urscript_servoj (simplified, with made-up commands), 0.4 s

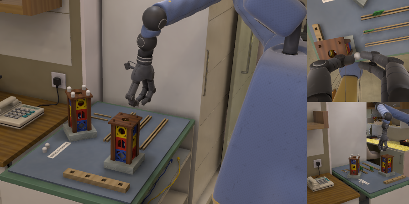R joints 120 35 -112 123 -71 13 -95, 657 -125 247, 10 3 -99, 1 -100 -3, 10, tips 0 -19 159, 15 15 161, -15 12 160. Torso joints 649. Base. Camera -287 1128 930, 53 -75 -39, -81 -58 4
servoj([2.1030, 0.6148, -1.9595, 2.1442, -1.2441, 0.2257, -1.6529])
rq_move(238)
set_thumb([0.000, -0.019, 0.159])
set_index([0.015, 0.015, 0.161])
set_middle([-0.015, 0.012, 0.160])
set_torso([0.649])
set_base([0.000, 0.000, 0.0000])

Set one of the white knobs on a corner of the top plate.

servoj([2.1123, 0.5473, -1.9141, 2.2148, -1.2303, 0.2465, -1.5075])
rq_move(241)
set_thumb([0.000, -0.018, 0.158])
set_index([0.015, 0.013, 0.160])
set_torso([0.650])
set_base([0.000, 0.000, -0.0002])
